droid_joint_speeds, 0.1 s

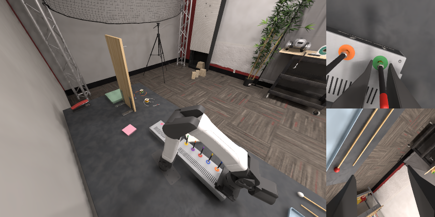R joints -9 -27 125 35 81 30, 363 -299 176, 74 4 -67, 37 81 46, 75. L joints 64 5 117 57 102 -100, 260 66 62, 21 6 -98, 27 -96 -1, 24. Camera -112 70 656, 44 63 -64, 82 -57 0

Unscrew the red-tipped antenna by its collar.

[0.00, 0.00, 0.00, 0.00, 0.00, 0.00, 0.00, 0.00, 0.00, 0.00, 0.01, 0.00, 0.00, 1.00]
